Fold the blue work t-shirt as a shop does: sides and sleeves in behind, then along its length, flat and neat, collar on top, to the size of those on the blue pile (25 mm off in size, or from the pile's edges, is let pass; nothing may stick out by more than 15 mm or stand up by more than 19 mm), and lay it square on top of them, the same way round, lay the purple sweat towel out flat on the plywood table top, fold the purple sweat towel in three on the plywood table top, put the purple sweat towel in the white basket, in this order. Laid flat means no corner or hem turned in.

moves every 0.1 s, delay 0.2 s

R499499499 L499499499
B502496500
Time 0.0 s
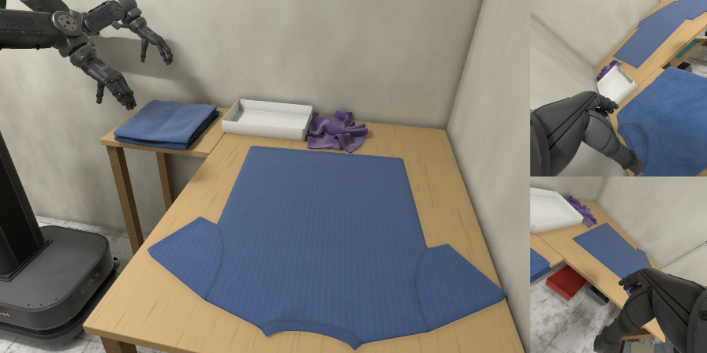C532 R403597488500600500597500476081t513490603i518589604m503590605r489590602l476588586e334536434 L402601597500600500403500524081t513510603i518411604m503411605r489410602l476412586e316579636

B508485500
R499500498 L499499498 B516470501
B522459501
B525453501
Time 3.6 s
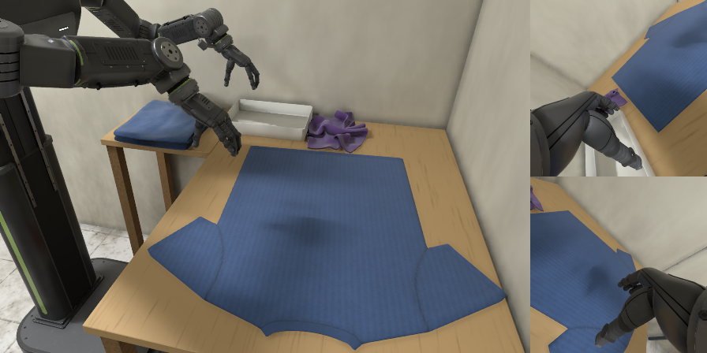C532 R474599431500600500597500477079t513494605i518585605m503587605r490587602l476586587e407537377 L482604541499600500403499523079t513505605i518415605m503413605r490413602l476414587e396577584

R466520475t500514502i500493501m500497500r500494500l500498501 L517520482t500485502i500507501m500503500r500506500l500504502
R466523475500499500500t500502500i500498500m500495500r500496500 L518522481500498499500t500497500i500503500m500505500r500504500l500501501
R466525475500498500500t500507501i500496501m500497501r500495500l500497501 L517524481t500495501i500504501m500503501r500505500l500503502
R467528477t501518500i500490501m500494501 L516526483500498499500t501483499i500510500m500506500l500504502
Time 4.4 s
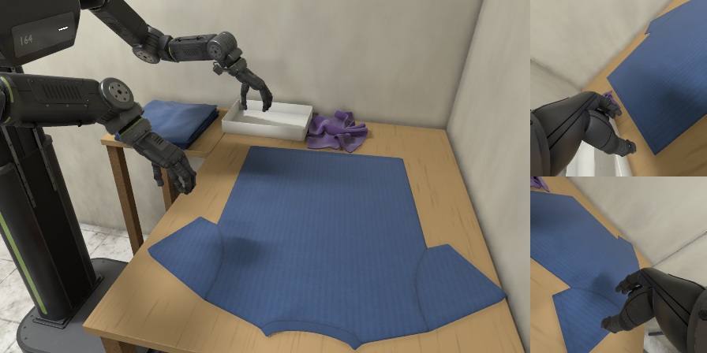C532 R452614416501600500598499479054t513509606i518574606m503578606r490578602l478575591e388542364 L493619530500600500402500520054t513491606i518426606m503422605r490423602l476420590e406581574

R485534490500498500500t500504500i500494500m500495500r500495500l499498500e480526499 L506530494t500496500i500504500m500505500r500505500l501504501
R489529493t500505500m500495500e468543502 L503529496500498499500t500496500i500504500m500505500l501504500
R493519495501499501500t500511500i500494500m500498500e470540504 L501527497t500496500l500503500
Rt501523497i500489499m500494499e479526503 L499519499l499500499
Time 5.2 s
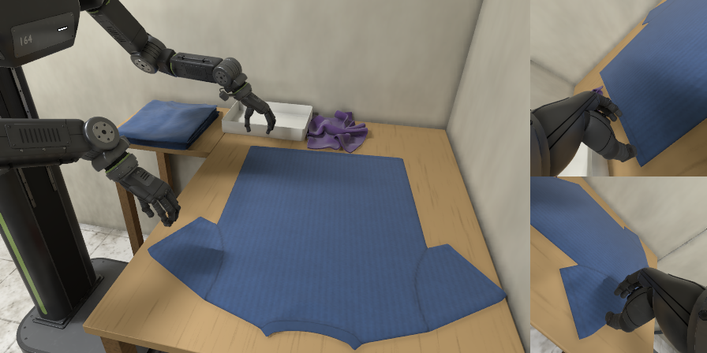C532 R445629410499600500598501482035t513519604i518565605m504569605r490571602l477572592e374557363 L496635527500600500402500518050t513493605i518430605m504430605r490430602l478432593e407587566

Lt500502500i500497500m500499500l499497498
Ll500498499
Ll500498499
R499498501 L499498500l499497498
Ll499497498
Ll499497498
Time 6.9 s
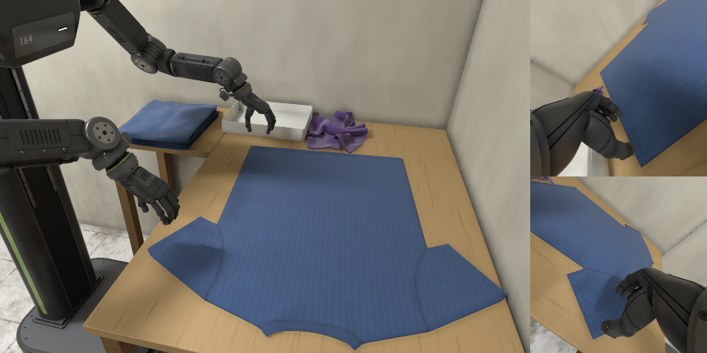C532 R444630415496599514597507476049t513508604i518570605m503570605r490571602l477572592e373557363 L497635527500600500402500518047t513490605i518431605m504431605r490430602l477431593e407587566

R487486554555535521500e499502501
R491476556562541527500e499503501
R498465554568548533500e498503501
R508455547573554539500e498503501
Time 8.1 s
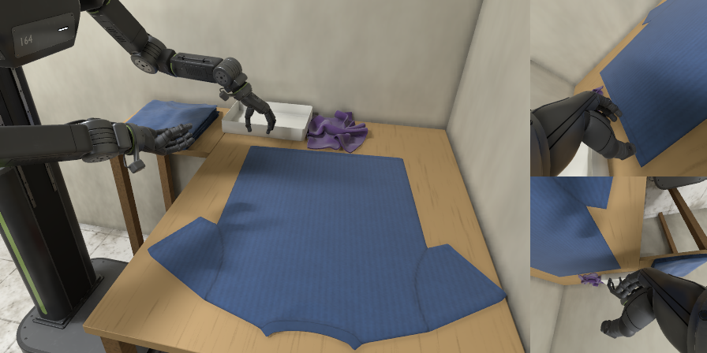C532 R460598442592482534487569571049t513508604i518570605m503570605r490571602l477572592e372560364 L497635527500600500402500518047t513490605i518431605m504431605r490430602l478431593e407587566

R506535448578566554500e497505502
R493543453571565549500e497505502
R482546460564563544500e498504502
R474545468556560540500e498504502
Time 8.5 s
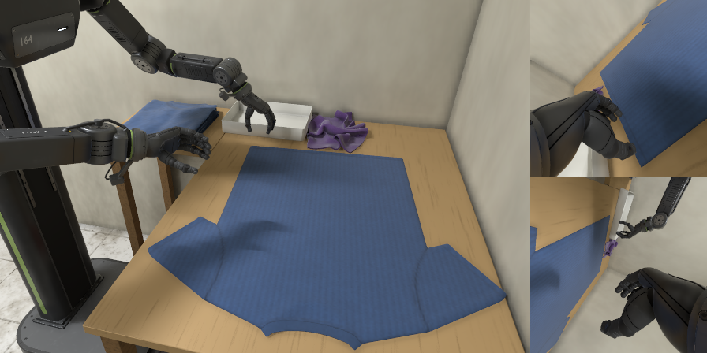C532 R466607423584546472537488592049t513508604i518570605m503570605r490571602l477572592e371562365 L497635527500600500402500518047t513490605i518431605m504431605r490430602l478431593e407587566

R469541476547556536500e499503502
R467536483539551532500e499503502
R468529489530544527500e500503502
R472522493523536522500e500502501
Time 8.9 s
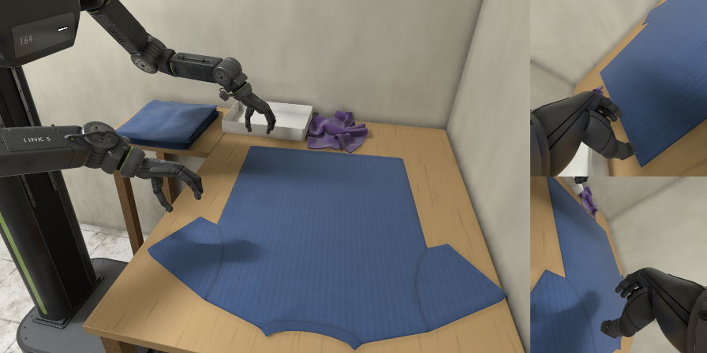C532 R457623412533592478591475532049t513508604i518570605m503570605r490571602l477572592e370563365 L497635527500600500402500518047t513490605i518431605m504431605r490430602l478431593e407587566

R477516496516527517500e501502501
R483510498510519512500e501501501
R490505499
R495502500502504503500
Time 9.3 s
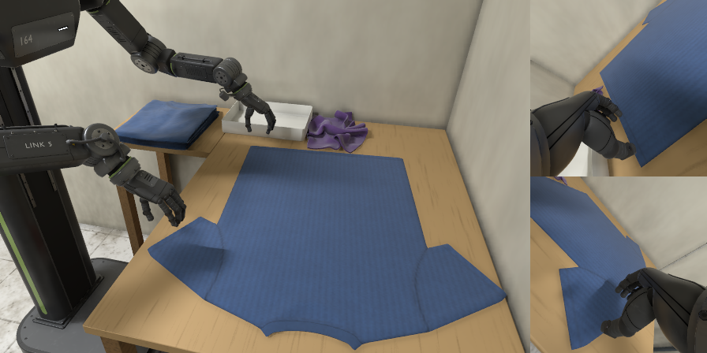C532 R447631411504600497599496489049t513508604i518570605m503570605r490571602l477572592e369564365 L497635527500600500402500518047t513490605i518431605m504431605r490430602l478431593e407587565

R498500500501501501500
hold
hold
R499504500t500502500i500499500m500499500r500499500l500499500 L498503500t500499500i500501500m500501500r500501500l499495499
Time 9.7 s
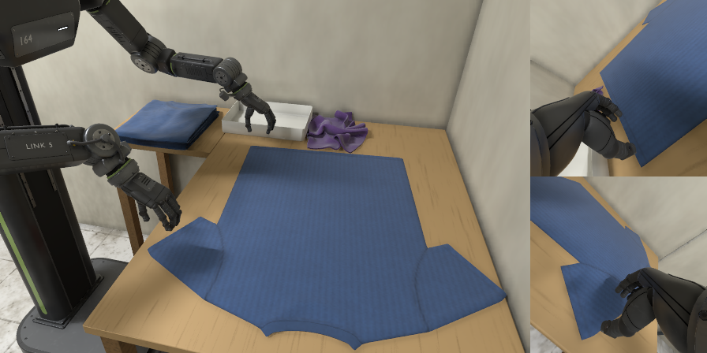C532 R445632410500600500598500482049t513508604i518570605m503570605r490571602l477572592e369564365 L497635527500600500402500518047t513490605i518431605m504431605r490430602l478431593e407587565

R499510500t500505500i500498500r500496500l500496500 L498508500t500496500i500502500r500503500l499500498
R499516500t501517498i500491499m500496499 L498514500t501486498i500507499m500504499
R499520500t500502500i500499500m500499500 L499517500t500497500i500502500m500501500l499500499
R498523500t501514498i500492499m500495499 L499520501t500502500m500501500l499500500
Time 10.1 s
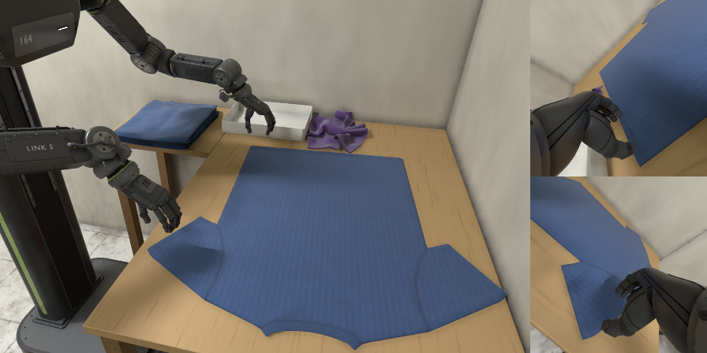C532 R445634411500600500598500482045t513511604i518569605m503569605r490569602l477570592e369564366 L496636527500600500402500518044t513488605i518432605m504432605r490432602l478430593e406587565

R498526500t499494501i500502501m500499501 L499522500
R498526500 L498522500
R499524500 L498521500500500500500
R498521500500500499500 L498518500
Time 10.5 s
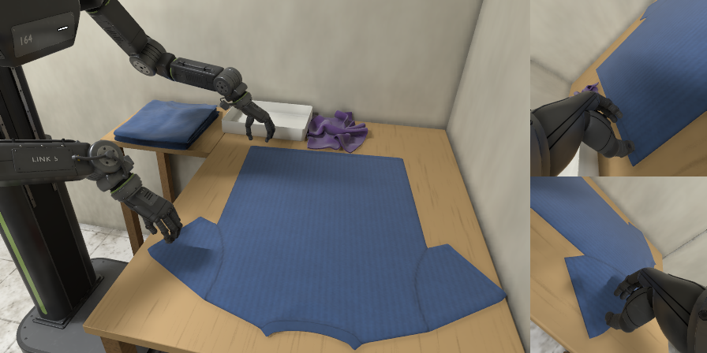C532 R445642410500600500598501482033t513519604i518564605m504566605r490567602l477568592e369568368 L496643527500600500402500518041t513487605i518434605m504433605r490433602l476431592e406588563

R498517500t500498500 L498514500
L499508500
R499505500
hold
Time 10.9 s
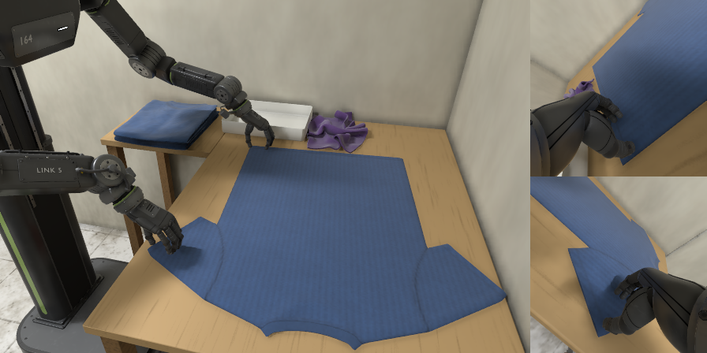C532 R445649410500600500598500482041t512513605i518566606m504566606r490567602l477568592e369571371 L496649527500600500402500518042t513488605i518434605m504433605r490433602l476431592e406589561

L499500500
hold
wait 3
R499500500 L499500501
R499502500 L499502501
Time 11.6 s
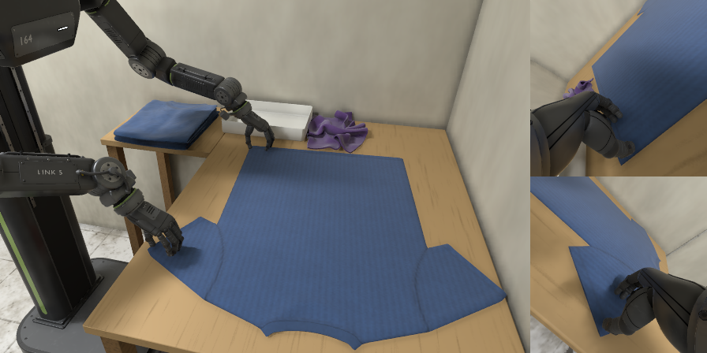C532 R445650410500600500598500482041t512512605i518566606m504566606r490567602l477568592e369572371 L496650526500600500402500518042t513488605i518434605m504433605r490433602l476431592e406589561

R499503501 L499503500
R499503501 L499503500
R499503500 L499503500
R499503500 L499503500
R499503500 L499503500
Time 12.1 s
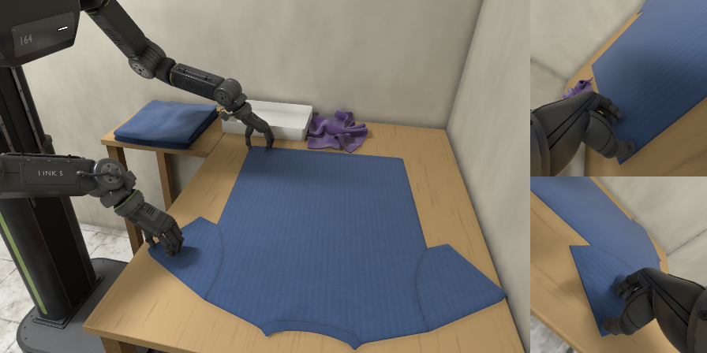C532 R445651410500600500598500482041t512512605i518566606m504566606r490567602l477568592e369572372 L496651527500600500402500518042t513488605i518434605m504433605r490433602l476431592e406589560

R499503500 L499503500
R499503500 L499504500
R499503500 L499504500
hold
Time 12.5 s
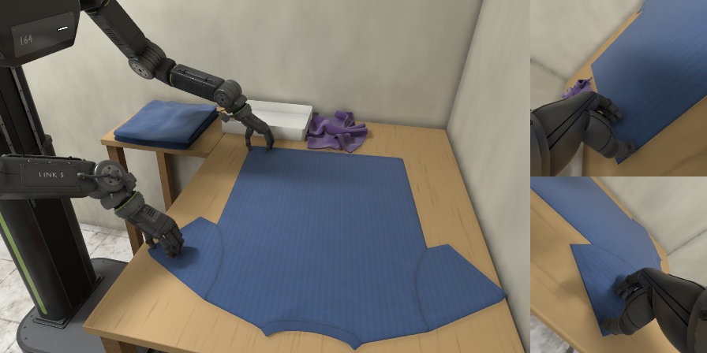C532 R445652410500600500598500482041t512512605i518566606m504566606r490567602l477568592e369573372 L496652527500600500402500518042t513488605i518434605m504433605r490433602l476431592e406590560

L499503500500500501500
hold
Ri500500499
Rt501500500
hold
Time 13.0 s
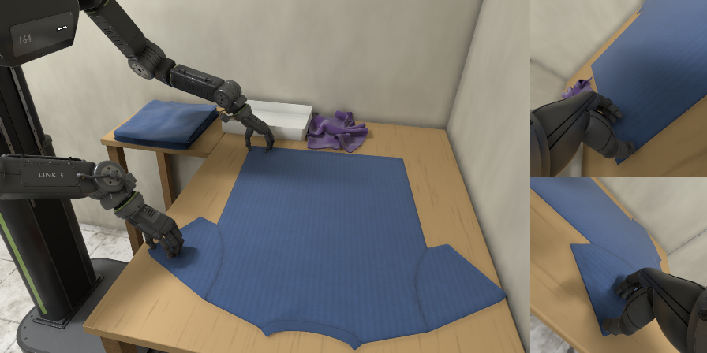C532 R445652410501600500598499482042t512512604i518566605m504566605r490567602l477568592e369573372 L496652527500600500402501518042t513488605i517434605m503434605r490433602l476431592e407589560

hold
Rt500504500i500498501m500499500r500495500l500496500 Lt500496499i500502500m500501500r500505500l501504500
R499502500t501514498i500494500m500496499r500494500l500494500 L499502500t501486498i500507500m500503500r500506500l501506500
Rt502523495i500489499m500494499 Lt501477495i500512498m500506499
Rt502523495i500488498m500493499r500496500l500496500 Lt502479495i500513498m500507499r500504500l500504500
Rt501514496i500490498m500493499r500496500l500496500 L498503500t501487497i500511498m500506499r500505500l500505500
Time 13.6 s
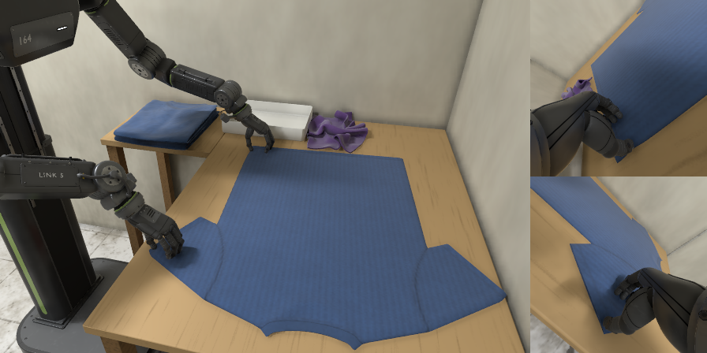C532 R445652410500600500598500482033t513518604i518564605m504565605r490562602l476564592e369573372 L496652527501600500402501518033t513481604i517436605m503435605r490437602l477436592e407590559

Rt500502500i500494499m500495500r500494500l500495500 Lt500499500i500505499m500504500r500506500l500506500
R498501501t499495502i500498500r500494500l500494500 Lt499504503i500502501r500506500l500506500
Rt499493503i500500501 Lt499507503i500500501m500501501
R499502501t499493503i500501501r500497500l501496500 Lt499506502r500503500l500503500
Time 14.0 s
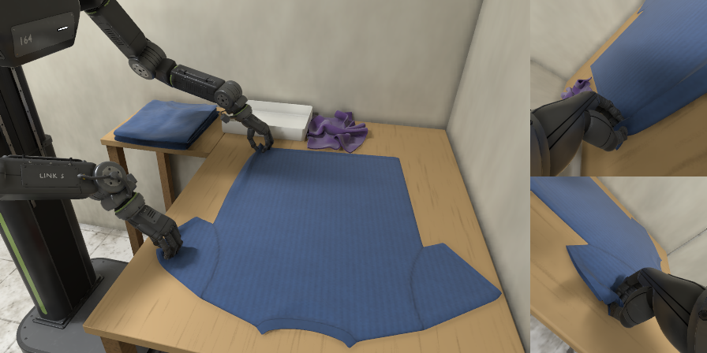C532 R445652410501600500598499482008t514535600i518554604m504557604r490557602l476559592e369573372 L496652526500600500402500518010t514466601i517446604m504442604r490443602l477442592e407590559

Rm500500501r500498500 Lm500501501r500503500l500503500
Rt500496502m500499501r500498500l500498500 Lt500503501
Rt500496501r500498500 Lt500503501
Rt500496501i500502501m500500501r500499500 Lt500503501i500499501
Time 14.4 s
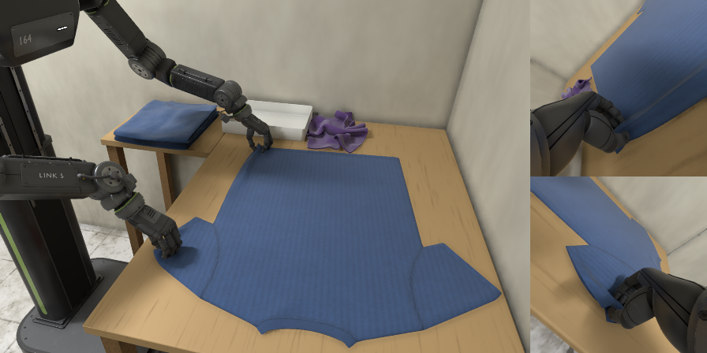C532 R445652410501600500598499482014t513529603i518554604m504556604r490553602l477554592e369573372 L496652526500600500402501518016t513472603i517446604m504443604r490447602l477446592e407590559

Rt500493501i500504501m500503501r500504500l500504500 Lt500505501i500497501m500498501r500496500l500496500
Rt500491501i500506501m500505501r500509500l500508500 Lt500508501i500494501m500496501r500492500l500492500
Rt500491501m500505500r500509500l500509500 Lt500508501i500493501m500495501r500491500l500492500
Rt500491501i500506501m500505501 Lt499507500i500493500l500493500
Rt500492501i500506501m500505501 Lt499506500i500493500m500496500
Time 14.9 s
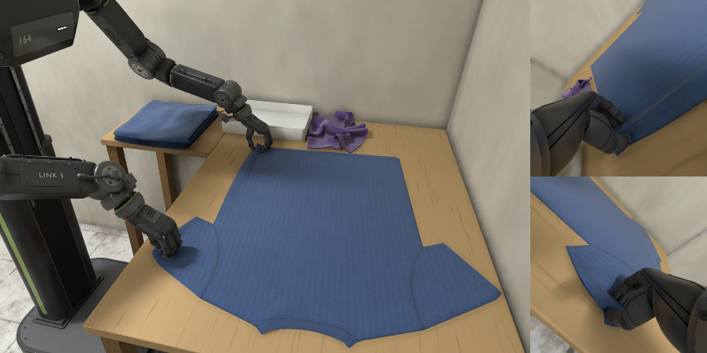C532 R445652410501600500598499482021t513524604i518557605m504557605r490557602l476559592e369573372 L496652526500600500402500518022t513478604i517444605m504442605r490443602l477442592e407590559

R499502500t500493501 Lt500505500m500496500
Rt500493500i500505500 Li501495501m500496501r500499500
Rt499497501i500502500m499501501r500499500l501499500 Lt500497500i500499501m500499501r500504500l500504500
Rt499500500i501500500m500501500r500497500l501498500 Lt501486498i500505500m500503500r500505500l500506500
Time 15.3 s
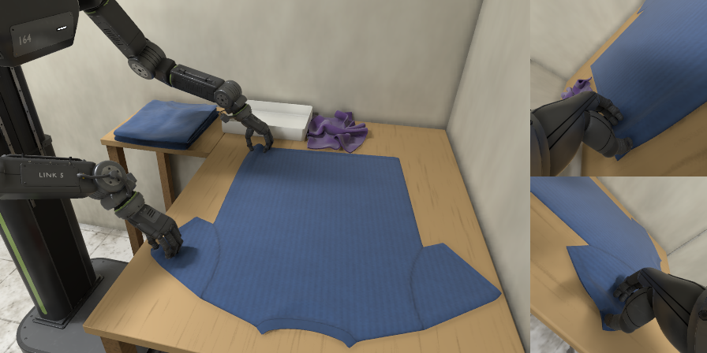C532 R445652410501600500598499482031t513518604i517561606m504561605r490561602l476563592e369573372 L496652527500600500402500518031t513482604i517439605m504439604r490439602l477437592e407590559

Rt501511498i500494499m500498499r500494500l500494500 Lt502475493i500512498m500506499
Rt502522494i500488497m500495498 Lt503471489i500515496m500508498
Rt503528491i499485496m500493498 Lt502484494i500511497r500503500l500503499
Rt502519494i500490498 Lt500499501i500504499m500503500r500504500l500504499
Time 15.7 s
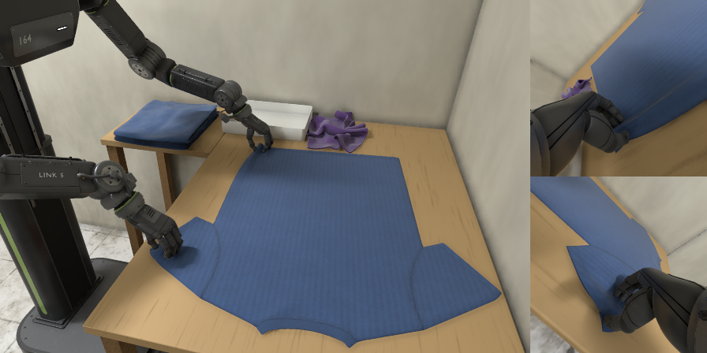C532 R445652410500600500598500482027t513520604i518559605m504561605r490557602l477559592e369573372 L496652526500600500402500518010t514466601i518445604m504443604r490443602l477442592e407590559

Ri500493499m500496500r500498500l500498500 Lt499503502i500503500r500503500l500503500
Rt500502501i500496500r500496500l500496500 Lt499508504i500500501m500499502r500499500l500499500
R499502500t499498501i500497500m500499501r500496500 Lt498514504i500496501m500496501r500496500l500496500
Rt499496502i500498500r500496500l501496500 Lt499515503i500495501m500496501r500495500l500495500
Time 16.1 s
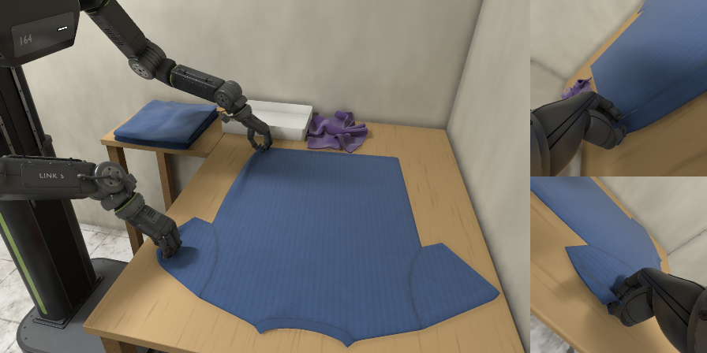C532 R445652410501600500598499482003t515537600i518551604m503554603r490554602l476556592e369573372 L496652526500600500402500518003t514463600i518448604m504447604r490447602l477446592e407590559

Rt499496502r500497500l501497500 Lt499514502i500494501m500495501
Rt499495502i500500501m500500501 L499503500t500510502i500494502m500496502
Ri500501501 Lt500506502i500496502m500498502r500501500l500501500
R499503501t499494501i500503501m500501501r500503500l500503500 Lt500496500i500499501m500499501r500505500l500505500
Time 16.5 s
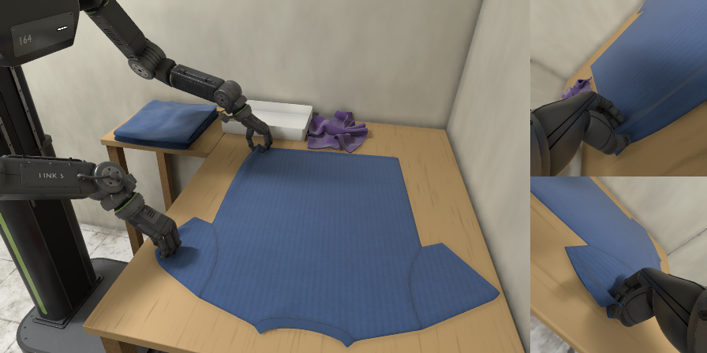C532 R445652410501600500598499482006t514533602i518550604m504553604r490550602l477551592e369573372 L496652526500600500402500518020t513477604i518445604m504444604r490442602l477441592e406590559

Rt499492502i500505501m500503501r500506500l500506500 Lt501487497i500504499m500502499r500506500
Rt499492502i500506501r500507500l500506500 L499503501t501483495i500506498m500504499r500505500l500505500
R499503500t500492502i500506501m500503501l500505500 Lt501490498i500504499m500503500
Rt500491501i500506501m500503501 Lt500498500i500501500m500501500
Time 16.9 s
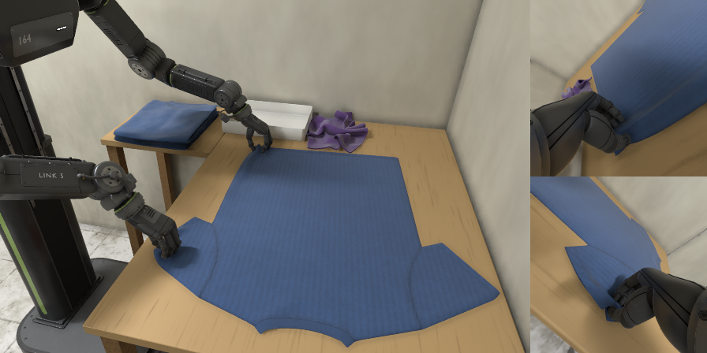C532 R445652410501600500598499482011t513529603i517551604m504554604r490553602l477555592e369573372 L496652526500600500402500518015t513473603i517445605m504444604r490447602l476445592e407589559

R498502500t500493501i500504501m500501501r500499500l500499500 Lt500496499i500504499m500501500r500501500
Rt500493501 Lt500494498i500505499m500502500r500502500l501501500
Rt500498501m500501501r500496500l500496500 Lt501487495i500508498m500504499l501502500
Rt501514496i500494498m500497499r500495500l500496500 Lt501488495i499509498m500504499
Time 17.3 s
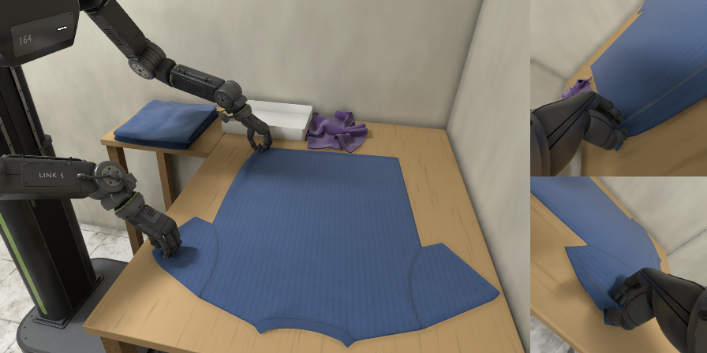C532 R445652410501600500598499482018t513525604i517555605m504555605r490556602l477557592e369573372 L496652527500600500402500518007t513466602i518447604m504446604r490449602l476447592e407590559

Rt503528488i500486495m500493497 Lt501491496m500504499r500501500l500502500
Rt505536480i499480492m500490496l500498500 L498503500t500494498i500506499m500503500r500501500
Rt504528483i499483493m500491497l500498500 Lt501489495i500509497m500504499r500502500l500502500
Rr500499500 L498502501
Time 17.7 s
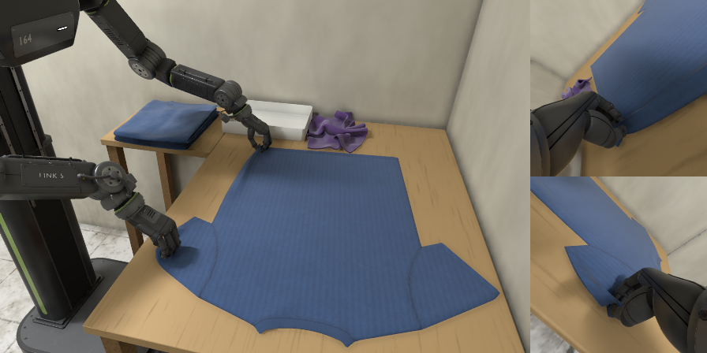C532 R445653410500600500598500482001t514537600i518550603m504551603r490551602l477553592e369573372 L496652526500600500402500518001t514463601i517450604m504449604r490451602l477449592e407590559

R499502500i501482493m501493498r500498500l500498500 Lt501491497i500507498r500502500l500502500
Rt505523487i503483494r500497500l500497500 Lt500494498i500506499m500502500
Rt504519490i503485495m501494498 L499503500t500496499i500505499
Rt503515493i503487496m500495499r500498500 Lt500497499r500501500
Rt502516492m500494498r500498500l500498500 L499503500t500492497i499508498m500503499r500501500l500501500
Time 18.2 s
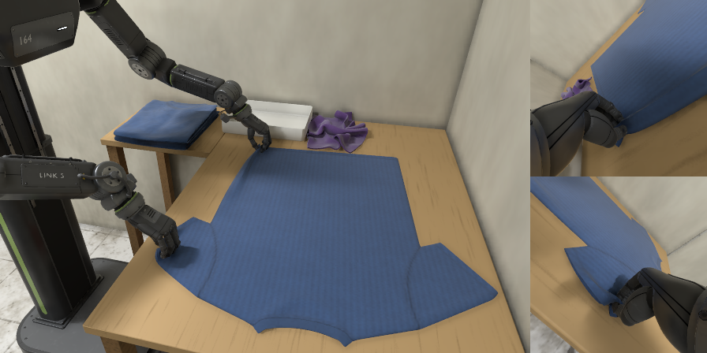C532 R445652410501600500598499482000t512538600i514550604m504550604r490549602l477550592e369573372 L496652527500600500402500518000t514463602i518450605m503450604r490453602l477451592e406590560

Rt502516493 Lm500503499
Rt503524486i499482493m500492497 Lt502482491i499512495m500506498
Rt503526484i498482492m500491496 Lt503475486i499516493m500508497r500501500
R499502501t504529481i497479491m500489496r500499500l500499500 Lt504470480i499520490m501510495
Rt504529480i492482492r500498500l500498500 L498502501t505469479i500521490l500501500
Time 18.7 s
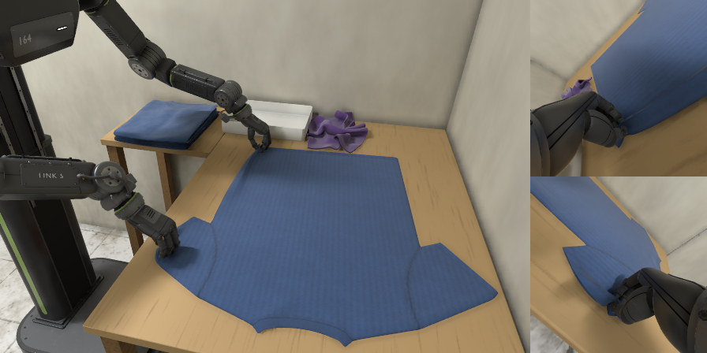C532 R445652410501600500598499482000t515538602i520550605m504550604r490546602l477548592e369573372 L496652526500600500402500518000t514463602i517451605m503451604r490454602l477453592e407589559

Rm501490496 Lm501510495r500501500
R499503500t506529480i497479490m501489495
Rr500498500l500499500 L499503500t504469479i498522490m500511495l500501500
Lt504469478r500501500
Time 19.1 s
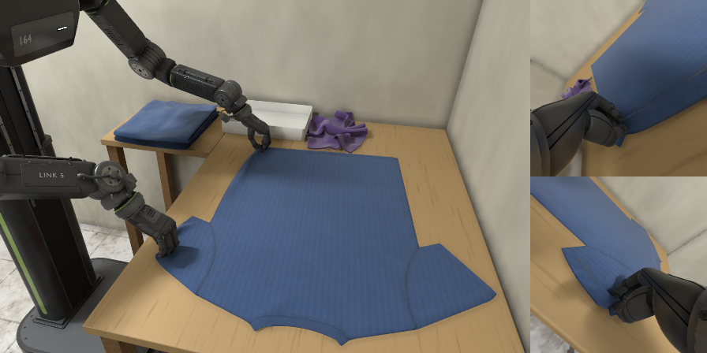C532 R445652410501600500598499482000t512540601i520548605m503548604r490545602l477546592e369573372 L496652527500600500402500518000t514462602i518450605m504451604r490455602l477453592e407590560

R499502499i498478489m501488495l500499500
Lt504469478i498523489m501510495r500501500l500501500
hold
Rt508529479
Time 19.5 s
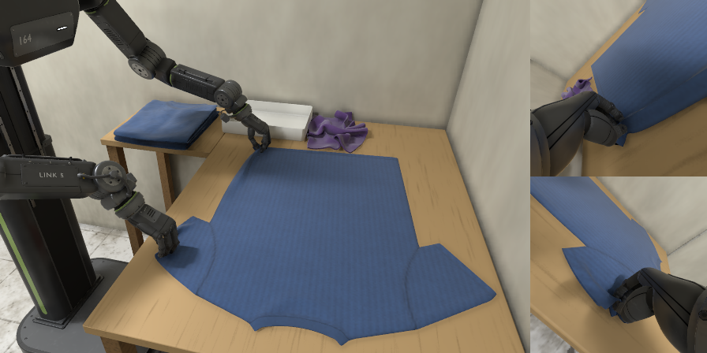C532 R445652411501600500598499482000t511540601i518548605m502548604r490543602l476545592e369573372 L496652527500600500402500518000t515462602i519450605m503453604r490456602l477454592e407589559

Lm502510495
hold
L498503500
R497500500 L497501501
